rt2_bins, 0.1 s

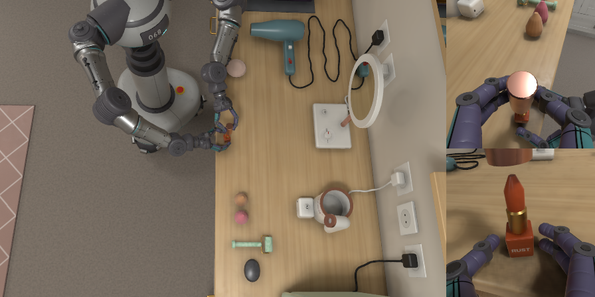R 497 -59 775, 49 82 -29, 86 -51 0, 33, tips 0 -24 96, 8 21 97, -8 21 97. L 499 -52 864, 76 -34 -55, -45 -89 -6, 14, tips 0 14 95, 8 -11 96, -8 -12 97. Camera 739 -396 1945, -18 25 -95, 71 71 5

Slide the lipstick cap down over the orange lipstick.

0 128 128 128 128 128 128 182 128 129 128 128 127 128 128 127 128 128 128 127 128 129 128 254 128 128 128 128 128 128 128 128 128
